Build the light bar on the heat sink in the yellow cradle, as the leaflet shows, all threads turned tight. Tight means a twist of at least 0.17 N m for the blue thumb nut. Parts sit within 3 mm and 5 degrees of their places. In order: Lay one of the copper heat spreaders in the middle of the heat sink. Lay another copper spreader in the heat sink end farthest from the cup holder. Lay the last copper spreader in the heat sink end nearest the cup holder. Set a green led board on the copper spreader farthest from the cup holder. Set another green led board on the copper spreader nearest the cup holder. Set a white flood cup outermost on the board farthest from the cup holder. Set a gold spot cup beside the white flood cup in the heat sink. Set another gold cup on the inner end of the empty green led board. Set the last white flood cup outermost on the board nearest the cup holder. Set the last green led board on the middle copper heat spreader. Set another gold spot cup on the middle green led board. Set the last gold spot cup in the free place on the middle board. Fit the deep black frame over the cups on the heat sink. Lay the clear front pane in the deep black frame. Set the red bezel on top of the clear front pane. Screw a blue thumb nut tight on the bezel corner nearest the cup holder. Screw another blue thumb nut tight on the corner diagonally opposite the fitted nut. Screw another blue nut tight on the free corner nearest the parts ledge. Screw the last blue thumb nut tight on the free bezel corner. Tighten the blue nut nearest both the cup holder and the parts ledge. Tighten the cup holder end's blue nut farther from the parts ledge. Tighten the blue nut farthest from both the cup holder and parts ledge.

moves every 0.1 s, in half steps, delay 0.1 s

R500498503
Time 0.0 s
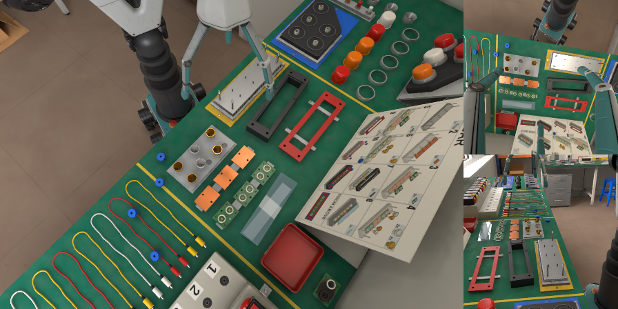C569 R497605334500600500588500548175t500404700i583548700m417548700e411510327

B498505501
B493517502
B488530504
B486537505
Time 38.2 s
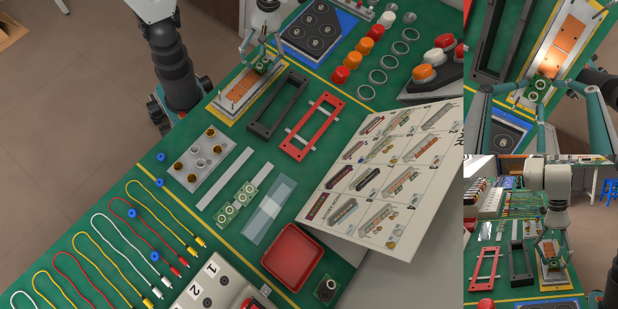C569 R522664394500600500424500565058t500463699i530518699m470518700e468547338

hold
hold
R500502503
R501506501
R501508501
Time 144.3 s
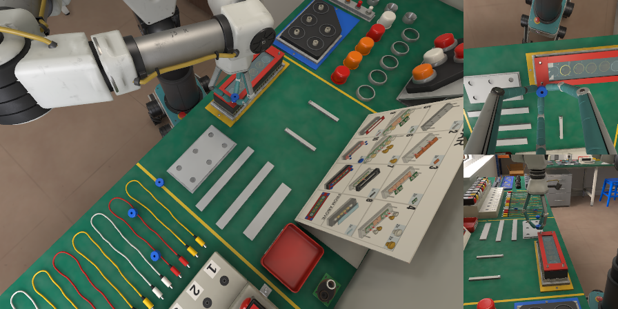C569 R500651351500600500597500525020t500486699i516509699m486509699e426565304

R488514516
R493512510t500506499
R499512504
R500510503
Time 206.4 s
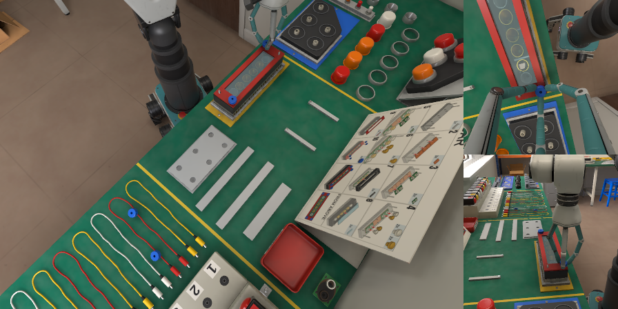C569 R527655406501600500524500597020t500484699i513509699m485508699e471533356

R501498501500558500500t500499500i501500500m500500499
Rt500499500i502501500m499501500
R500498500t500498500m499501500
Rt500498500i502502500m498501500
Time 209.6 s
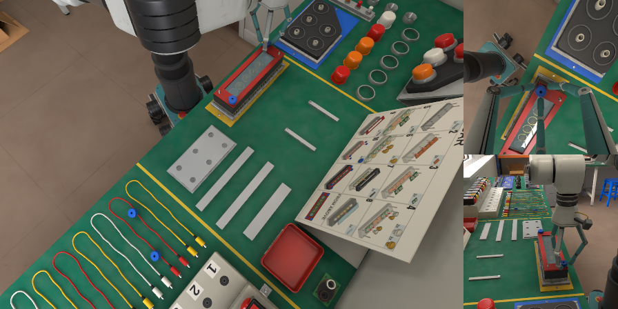C569 R527655406500600501592500460032t500478699i520511700m481511699e474569335

R499498501499352499500
R499500501500378500500t500505500i496497500m504498500
R500500503500424500500t500505500i495498500m504498500
Rt500505500i495497500m500500501
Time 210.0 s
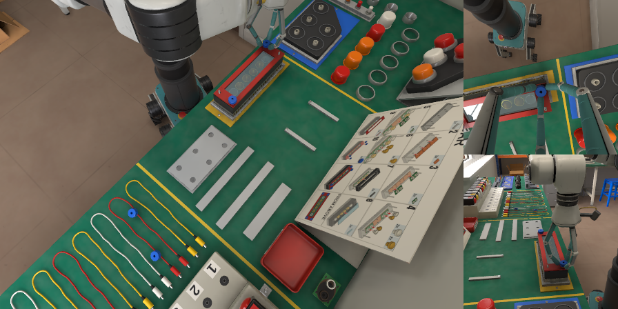C569 R527655406500600501595500531022t500483700i515509700m484509700e474572334

Rt500499500i499500500
Rt500504498i495497498m507497498
Rt500508497i491494496m512494496
Rt500507498i493495497m509496497
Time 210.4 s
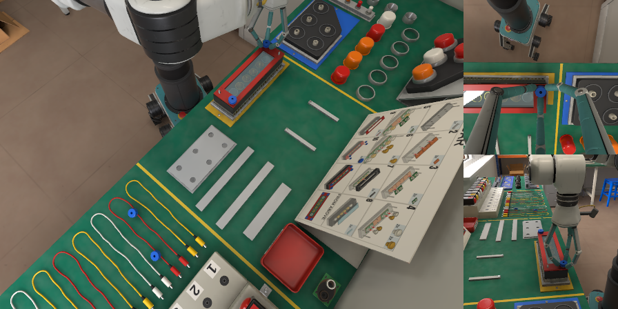C569 R527656406500600500594500534020t500484699i514508700m485508700e474573334

R499498501
R499498501500526500500
R499498501500572500500
R500498503500614500500
R500498503500638500500i492497497m506494497e500476506
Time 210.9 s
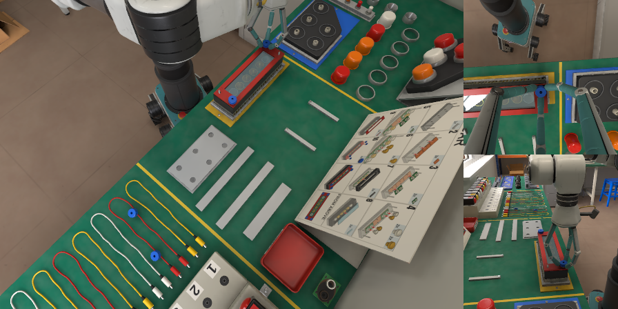C569 R527655406500600500599500512020t500484699i515507700m486509700e474571335

R500498503500646500500
R500498503500648500500
R499498501500648500500
R499498501500648500500
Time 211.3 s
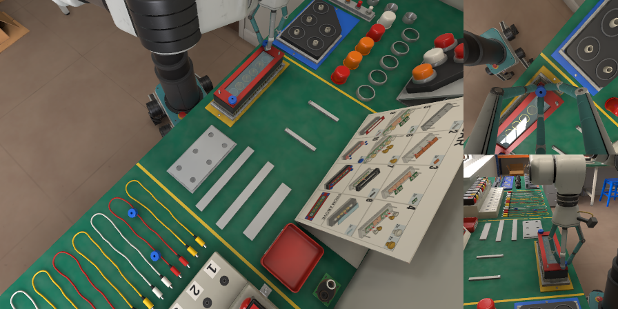C569 R527656406500600500568500427020t500484699i515507699m485509699e474567336

R499498501500648500500
R499498501500648500500i491498498
R499496501500648500500e496468507
R499498501500648500500
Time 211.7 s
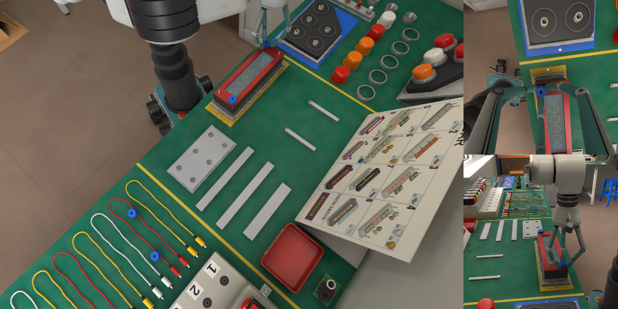C569 R527656406500600500500500400020t500484699i515508699m486508699e474563337

R499498501500648500500
R499498501500650500500
R499496501500650500500t500506498i489498496m506493497e495462514
R499498501500648500500i490498497m505494498
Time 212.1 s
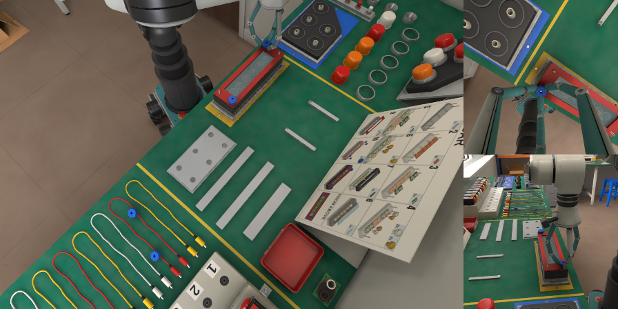C569 R527656406500600500424500435020t500484699i515507700m486508699e474557339

R499498501500648500500i490499497
R499498501500648500500
R499498501500650500500i489500497
R497498503500650500500t500507498i487500496m506493497e493452524
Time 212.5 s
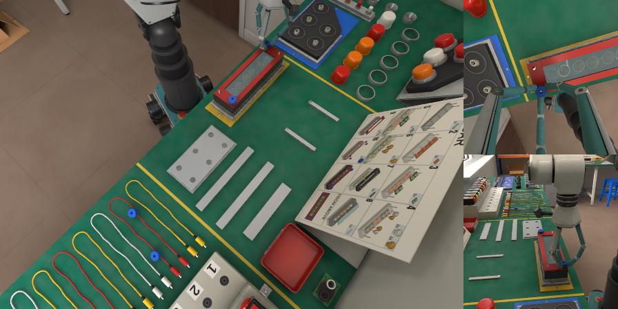C569 R527656406500600500401500515020t500484699i516506699m486508699e473550342

R497496503500650500500t500508498i486500496m507491497
R499498501500648500500t500506498i491500498m503491498
R500498503500624500500t500503499i495501499m501495499
R499498501500580500500t500500499i499502500m501501500
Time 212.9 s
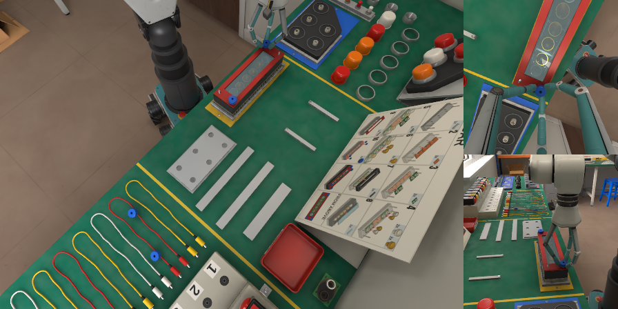C569 R527656406500600500454500589020t500483699i514508699m486509699e472542348

R499498501500538500500t500499500i501500500m500501500
Rt500499500i502501500m498501500
Rt500498500i502502500m497500500
Rt500497500i502502500m497501500
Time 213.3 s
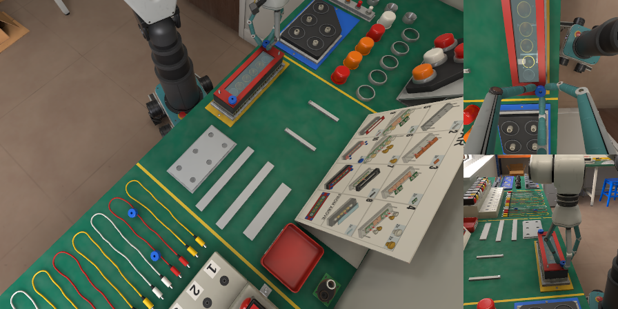C569 R527655406500600500470500595023t500482699i516508699m486512699e472540349

Rt500497500i503502500m497501500
hold
R500498503500494500500t500499500m498499500
R500498503500460500500t500499500
